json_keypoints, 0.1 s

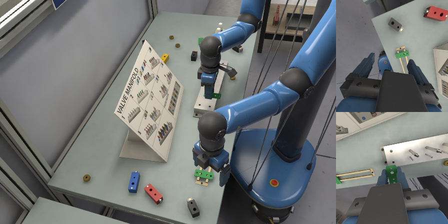R 406 -46 120, 1 1 -100, -69 -72 -1, 28. L 597 276 140, 0 0 -100, 30 -96 0, 94. Base. Camera 866 688 953, -24 -64 -73, -90 43 -9
{"right": {"points": [405.0, -46.9, 240.0, 422.2, -28.9, 120.2, 389.3, -63.4, 119.8]}, "left": {"points": [597.6, 276.5, 259.9, 614.4, 221.8, 140.0, 580.5, 330.7, 139.8]}, "base": [0.0, 0.0, 0.000]}

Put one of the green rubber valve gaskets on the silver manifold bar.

{"right": {"points": [377.1, -95.3, 251.7, 384.0, -88.2, 131.7, 370.2, -102.6, 131.7]}, "left": {"points": [597.5, 276.6, 259.9, 614.3, 221.9, 140.0, 580.4, 330.8, 139.9]}, "base": [0.0, 0.2, 0.000]}
